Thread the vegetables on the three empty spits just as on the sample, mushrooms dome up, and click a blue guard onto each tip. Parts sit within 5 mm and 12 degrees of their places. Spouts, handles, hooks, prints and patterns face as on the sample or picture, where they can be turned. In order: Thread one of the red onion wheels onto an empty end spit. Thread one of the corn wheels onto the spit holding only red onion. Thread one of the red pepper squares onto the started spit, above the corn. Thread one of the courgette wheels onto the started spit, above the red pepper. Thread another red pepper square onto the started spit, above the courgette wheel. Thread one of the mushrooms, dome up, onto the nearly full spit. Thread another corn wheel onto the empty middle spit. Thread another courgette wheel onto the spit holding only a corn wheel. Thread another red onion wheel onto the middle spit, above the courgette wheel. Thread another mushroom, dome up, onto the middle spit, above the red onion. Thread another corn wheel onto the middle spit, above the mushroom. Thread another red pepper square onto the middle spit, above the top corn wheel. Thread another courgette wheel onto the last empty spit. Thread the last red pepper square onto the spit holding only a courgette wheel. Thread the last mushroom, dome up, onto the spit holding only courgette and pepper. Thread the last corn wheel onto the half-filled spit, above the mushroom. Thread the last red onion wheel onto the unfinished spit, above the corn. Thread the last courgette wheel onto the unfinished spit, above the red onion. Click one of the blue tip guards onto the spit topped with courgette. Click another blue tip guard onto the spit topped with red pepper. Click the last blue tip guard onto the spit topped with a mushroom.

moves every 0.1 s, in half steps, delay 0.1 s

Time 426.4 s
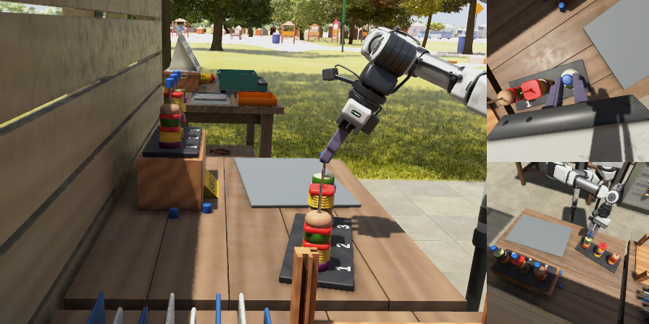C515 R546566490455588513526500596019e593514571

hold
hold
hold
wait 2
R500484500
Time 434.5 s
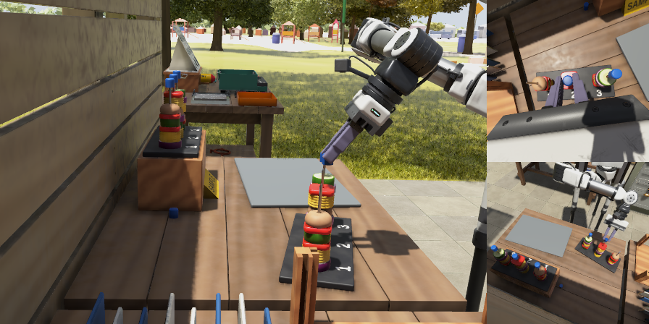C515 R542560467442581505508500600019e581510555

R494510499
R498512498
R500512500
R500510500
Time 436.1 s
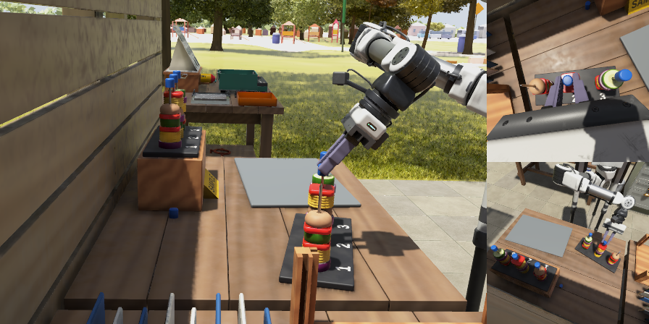C515 R541566467439579505508500600020e579512555

hold
hold
R500516500
R500506500
R500500500
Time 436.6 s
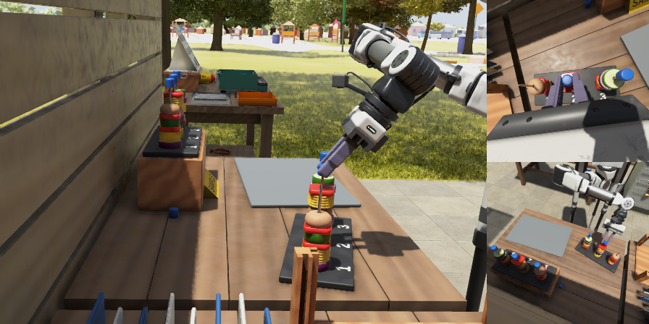C515 R541566467440580505508500600019e580512555

R500494500
hold
R500492500
hold
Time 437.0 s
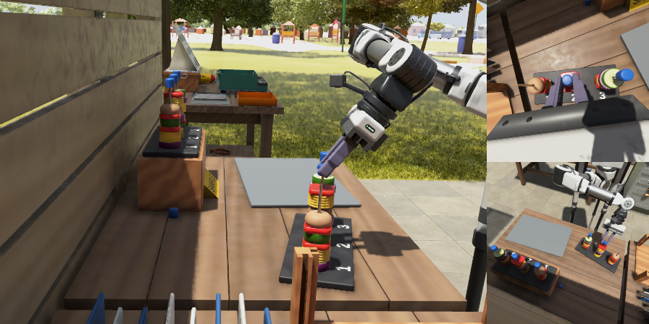C515 R541566467442581505508500600019e580512555

hold
R500500500
hold
hold
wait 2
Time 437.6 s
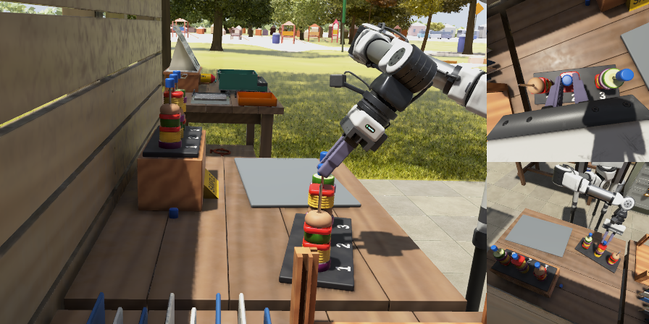C515 R541566467442581505508500600019e580512555

hold
hold
hold
R500500500500500500521
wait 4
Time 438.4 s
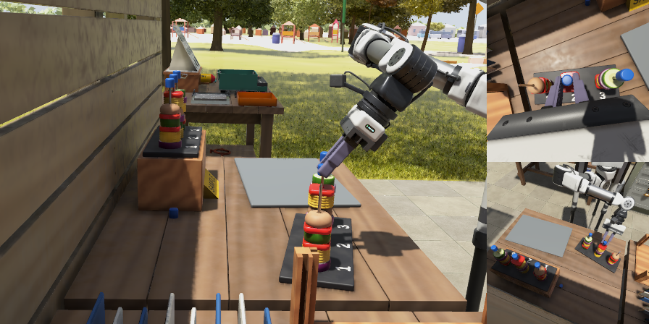C515 R541566467442581505508500600034e580512555

hold
hold
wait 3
R500484500
R498468500
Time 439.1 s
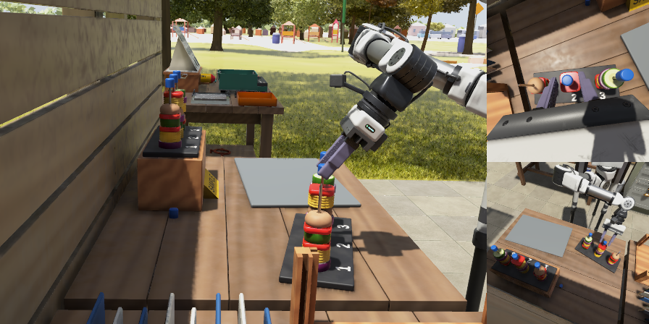C515 R541565467442581504508500600040e580512555

R494462503
R486466505500504500500
R471482515500508500500
R452498523500512500500
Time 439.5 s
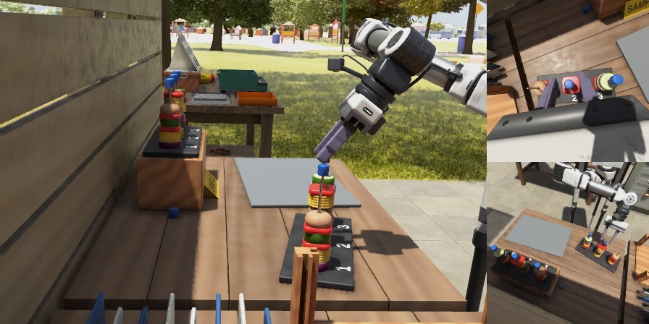C515 R538558468442581506511500599040e581509555

R431516535500518500500
R416528542500524500500
R408538545500532498500
R406542547500536498500
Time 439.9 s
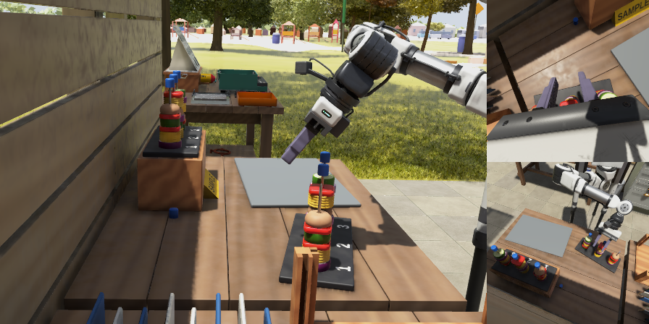C515 R521564476445582516528500596040e579513554

R408546547500538500500
R412546544500538500500
R414546542500538500500
R414548542498538500500
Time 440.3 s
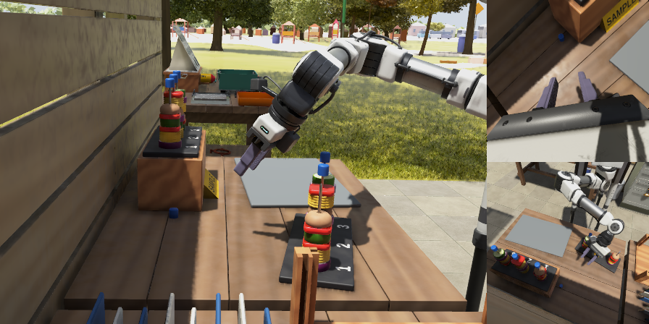C515 R501573486452582531553499585040e573519548

R410550545498538500500
R406554547500538500500
R404558547500534500500
R408558545500528502500
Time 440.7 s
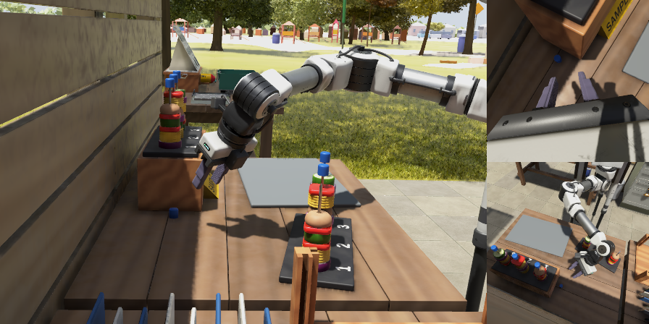C515 R482585496463583542574499567040e566528536

R423552535500518502500
R444542525500510502500
R469528513
R486516505
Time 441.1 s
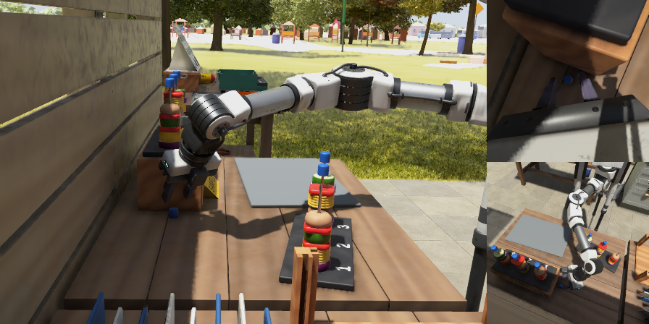C515 R469594502467583545580500560040e563535527

R494508501
R498502500
hold
hold
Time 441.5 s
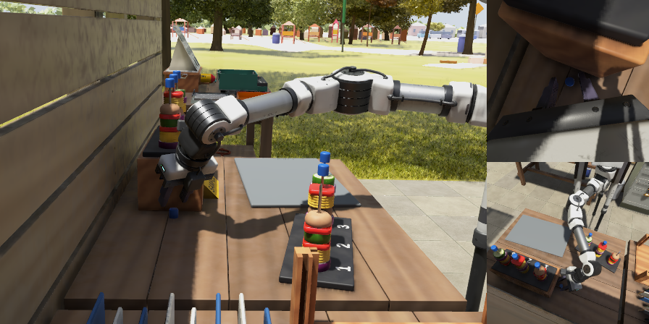C515 R469595502466583545580500560040e563536527

hold
R502504498
R504508496
R502512496
R500512498
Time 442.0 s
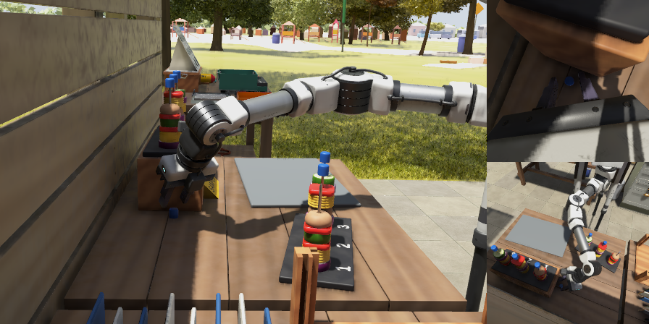C515 R469596501466583545580500560040e563537527

R500512498
R502512500
R502512500
R500512500
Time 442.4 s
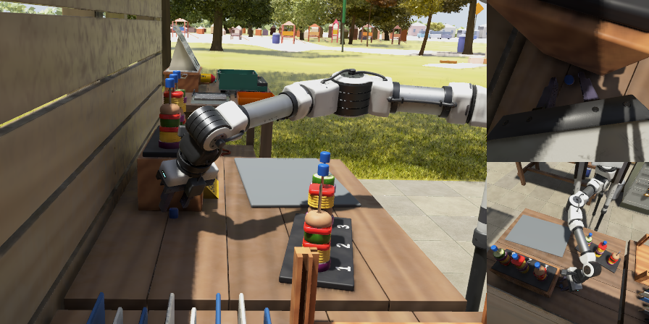C515 R469598501466583545580500560040e563538527

R500512500
R500510500
R500506500
hold
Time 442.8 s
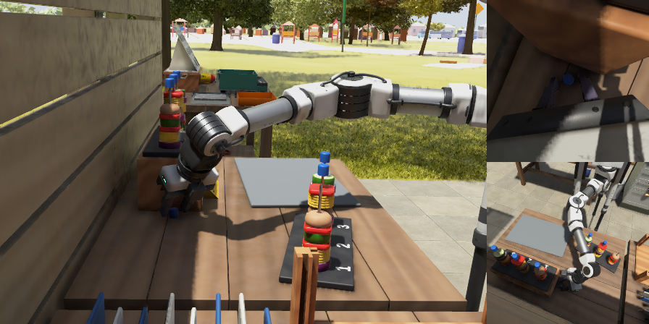C515 R469601501466583545580500560040e563539526

R500502500500500500460
hold
hold
hold
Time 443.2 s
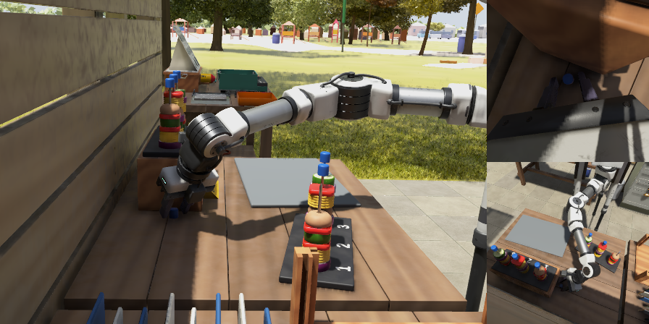C515 R469601501466583545580500560025e563539526

hold
hold
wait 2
R500488500
R500476500
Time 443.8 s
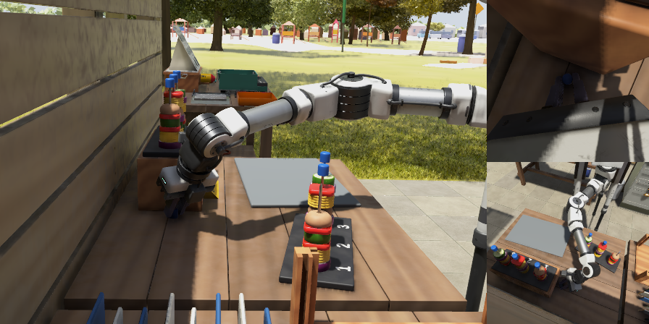C515 R469601501466583545580500560019e563539526

R504468498
R511466493500496500500
R528464479500490500500
R547458466500486498500
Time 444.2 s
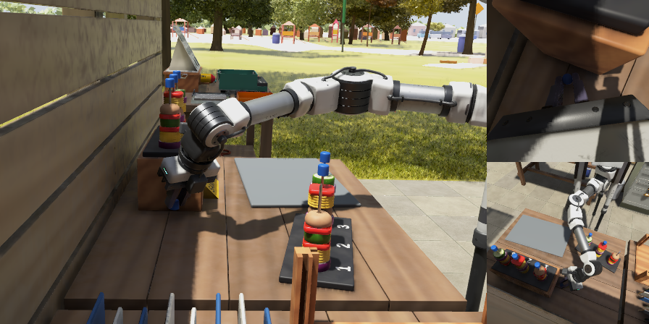C515 R471594500465583544579500562019e564534530

R568454450500478498500
R579452440500470500500
R583454438500466500500
R579458440500464498500
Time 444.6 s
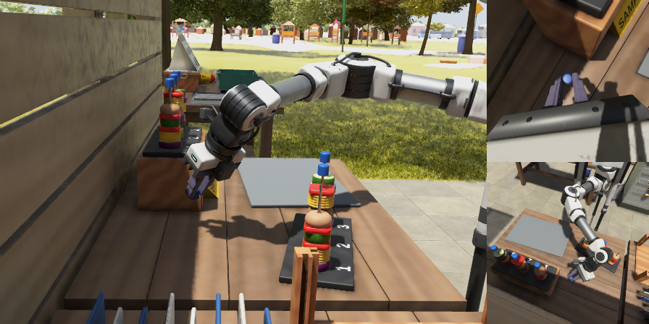C515 R485584489457582537566500575019e568526539

R575460441500464498500
R573462443500464498500
R571464445500464498500
R571464445498464498500
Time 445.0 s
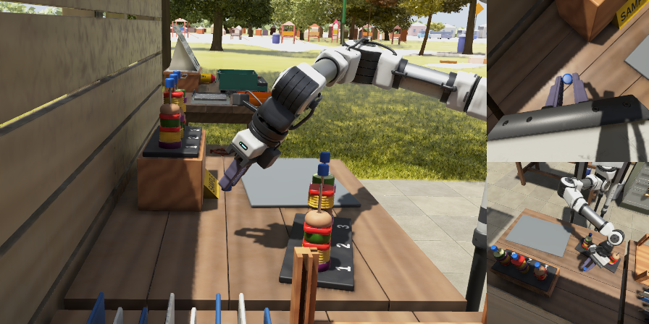C515 R502576477450583525544500590019e572519544

R571464443500464498500
R573464443500464500500
R579462438500464500500
R582460436500464498500
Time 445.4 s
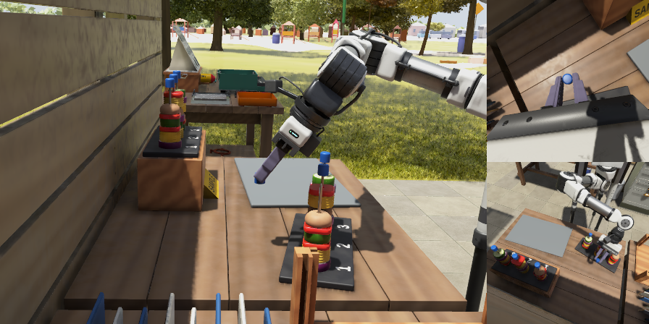C515 R517568465445583511519500598019e574514547

R586458434500466498500
R586462434500470500500
R573470445500480500500
R556478459500488498500
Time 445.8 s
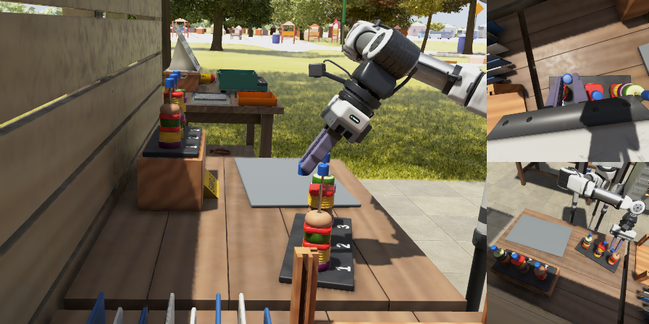C515 R536559451444583498495500600019e574509543

R536490473
R519502486
R508508495
R502508498
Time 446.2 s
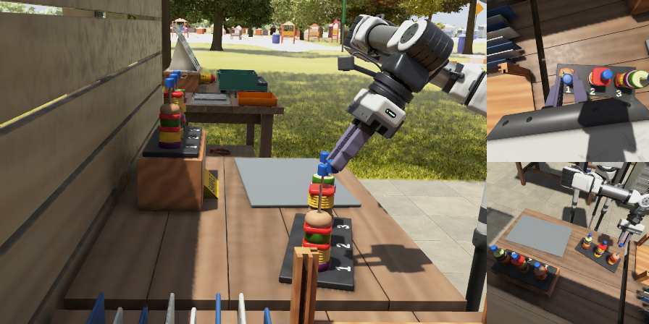C515 R543558447445583496492500600019e573508540

hold
hold
hold
R492502497
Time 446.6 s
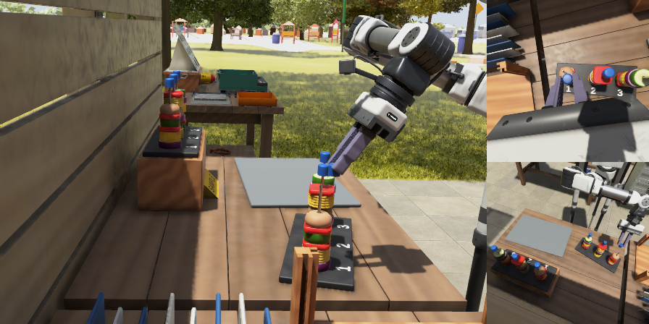C515 R543559446445583496492500600019e573509540

R485504491
R481504488
R483502490
R485502491
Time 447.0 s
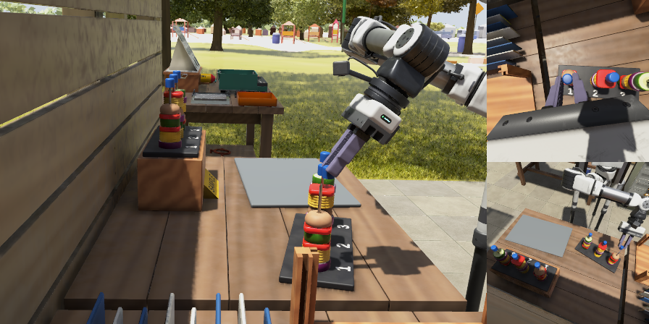C515 R539559444445583496492500600019e572509538

R489504493
R491508495
R494510499
R498510498
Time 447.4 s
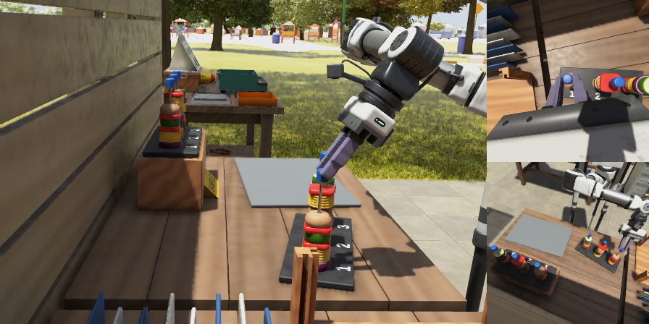C515 R537561443445583496492500600019e571510537

R500510500
R500510500
R500510500
R500506500
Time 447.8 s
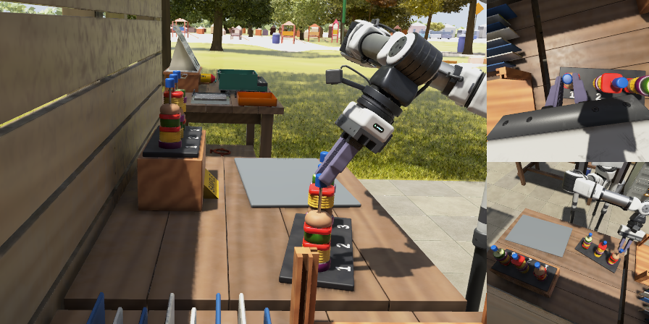C515 R537563443445583496492500600019e571511537

hold
hold
R500506500
R500512500
R500516500
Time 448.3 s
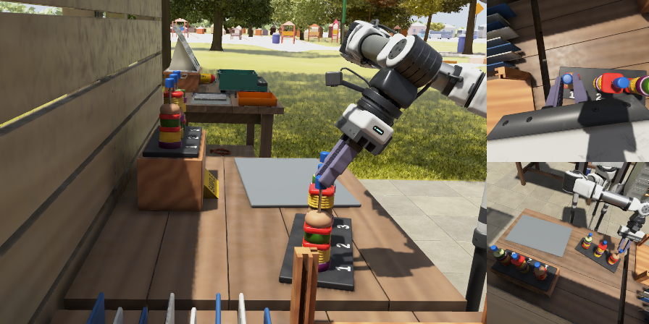C515 R537564443445583496492500600019e571512537

R500518500
R500526500
R500532500
R500534498
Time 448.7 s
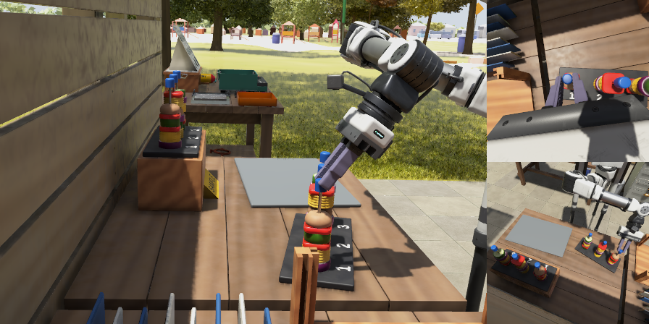C515 R537565443443582495492500600019e571512537

R500536498
R500534498
hold
hold
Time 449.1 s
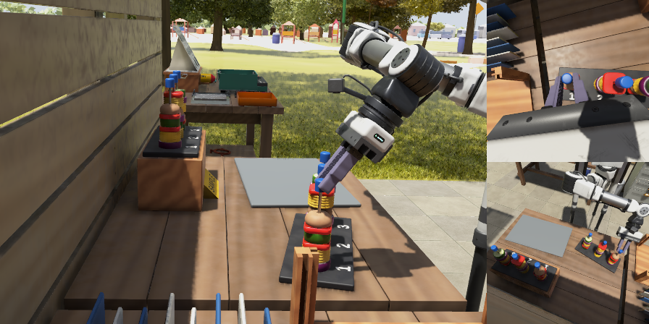C515 R537566443442582496492500600019e570512536

R500516498499498494500
R500506498
R500500498
R500494498
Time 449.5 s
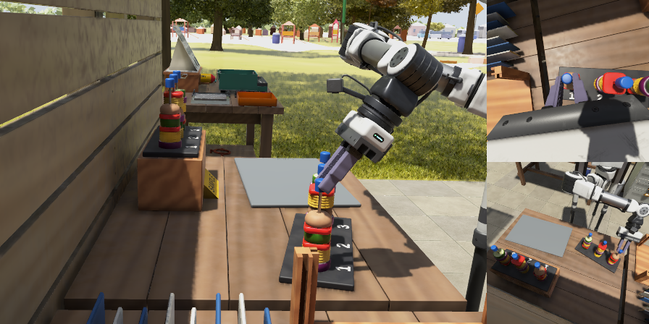C515 R537566443444583495492500600019e571512537

R500492498
hold
hold
R500500500500500500500
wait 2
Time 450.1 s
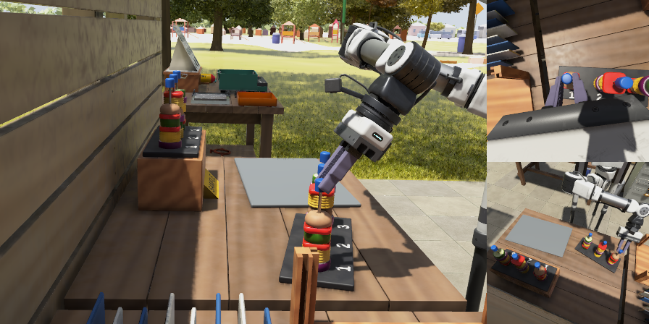C515 R537566443445583495492500600019e571512537

hold
R500500500500500500521
hold
hold
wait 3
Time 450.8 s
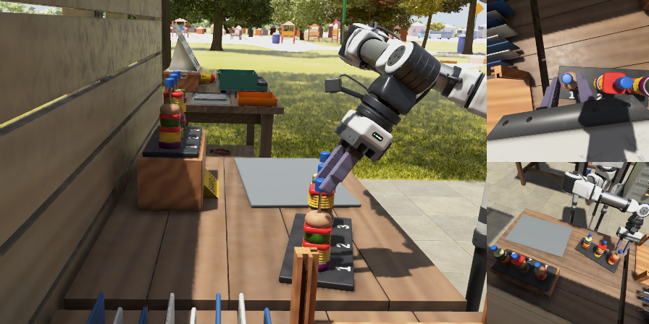C515 R537566443445583495492500600040e571512537

hold
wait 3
R506486499500500500520
R512470499500500502500
R528450501e506486499
